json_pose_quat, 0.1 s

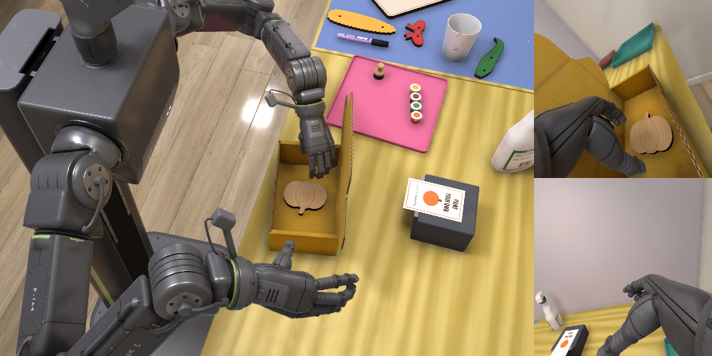R 474 -279 410, 37 74 -56, 91 -40 9, 81, tips 13 -10 103, 18 89 104, 3 90 105, -11 90 102, -24 88 86. L 408 111 97, 1 -5 -100, -49 87 -5, 61, tips 13 1 104, 18 -70 105, 3 -73 105, -11 -70 102, -23 -69 92. Base. Camera 479 -613 1091, -13 55 -82, 98 22 0
{"right": {"position": [0.474, -0.279, 0.410], "rotation": [0.224, -0.728, -0.502, -0.411], "gripper": 0.081, "thumb": [0.013, -0.010, 0.103], "index": [0.018, 0.089, 0.104], "middle": [0.003, 0.090, 0.105], "ring": [-0.011, 0.090, 0.102], "little": [-0.024, 0.088, 0.086]}, "left": {"position": [0.408, 0.111, 0.097], "rotation": [0.004, 0.251, -0.968, 0.025], "gripper": 0.061, "thumb": [0.013, 0.001, 0.104], "index": [0.018, -0.070, 0.105], "middle": [0.003, -0.073, 0.105], "ring": [-0.011, -0.070, 0.102], "little": [-0.023, -0.069, 0.092]}, "base": [0.000, 0.000, 0.000]}

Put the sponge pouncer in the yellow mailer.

{"right": {"rotation": [0.223, -0.728, -0.502, -0.411]}, "left": {"position": [0.393, 0.165, 0.116], "rotation": [0.020, 0.351, -0.934, 0.055], "gripper": 0.056, "thumb": [0.013, 0.002, 0.104], "index": [0.018, -0.065, 0.105], "middle": [0.003, -0.068, 0.105], "ring": [-0.011, -0.065, 0.102], "little": [-0.023, -0.066, 0.092]}}
